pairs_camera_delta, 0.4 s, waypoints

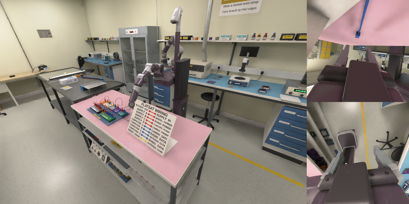R 165 -530 1953, 3 88 47, 64 -38 67, 94. L -19 131 1254, 84 49 23, 4 -49 87, 52. Base. Camera 773, -3 -88 -47

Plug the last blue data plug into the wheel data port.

R: position x=+0 y=+0 z=+0 | L: position x=+17 y=+46 z=+18 rotation rx=+0.2 ry=+2.5 rz=+1.4 grip=-26 | base forward=+0 left=+0 turn_left=+0.0
